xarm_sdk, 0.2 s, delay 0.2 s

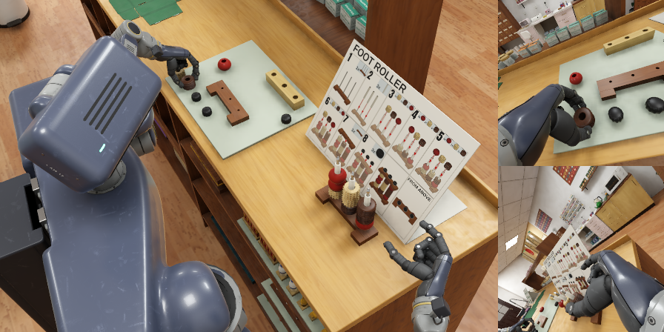R 521 -118 1022, -10 100 0, 100 10 0, 50, tips 15 3 124, 15 91 125, 6 44 75, -10 40 66, -21 39 60. L 312 705 886, 8 -25 -96, -96 -28 0, 34, tips 15 -22 124, 24 -72 125, 6 -72 125, -10 -40 64, -21 -39 57. Base. Camera 90 -535 1972, 18 60 -78, 91 -40 -10
right.set_servo_cartesian([520.8, -118.3, 1022.1, -145.8, -89.8, 61.4])
right.set_gripper_position(440)
right.move_thumb(15.3, 2.6, 124.3)
right.move_index(15.5, 90.9, 125.2)
right.move_middle(6.1, 43.5, 74.7)
right.move_ring(-9.7, 40.1, 66.4)
right.move_little(-21.3, 39.0, 60.1)
left.set_servo_cartesian([312.2, 705.5, 886.1, -179.7, -15.2, -73.6])
left.set_gripper_position(304)
left.move_thumb(15.4, -22.5, 123.9)
left.move_index(23.8, -71.6, 125.3)
left.move_middle(5.9, -72.1, 124.9)
left.move_ring(-9.8, -39.9, 64.1)
left.move_little(-21.0, -38.9, 57.5)
base.move(0.0, 0.0, 0.0)

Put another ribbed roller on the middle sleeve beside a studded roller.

right.set_servo_cartesian([520.8, -118.1, 1022.2, -140.5, -89.8, 56.0])
right.move_middle(6.1, 43.2, 74.7)
right.move_ring(-9.7, 40.1, 66.6)
right.move_little(-20.6, 39.2, 59.3)
left.set_servo_cartesian([312.1, 705.5, 891.9, -179.7, -15.2, -73.5])
left.set_gripper_position(171)
left.move_thumb(16.9, -44.8, 118.5)
left.move_index(22.4, -59.4, 122.7)
left.move_middle(6.0, -60.4, 121.7)
left.move_ring(-9.7, -39.9, 60.2)
left.move_little(-20.3, -39.5, 53.7)
